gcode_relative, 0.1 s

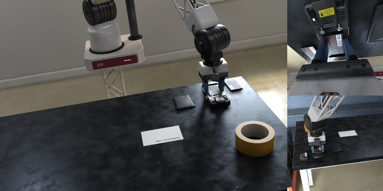R 854 401 28, 1 0 -100, -2 -100 0, 46. Camera 1891 95 636, -87 4 -49, 12 99 -13

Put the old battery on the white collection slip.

G91 G1 X0.0 Y0.1 Z0.0 A0.0 B0.0 C0.0 S34.0
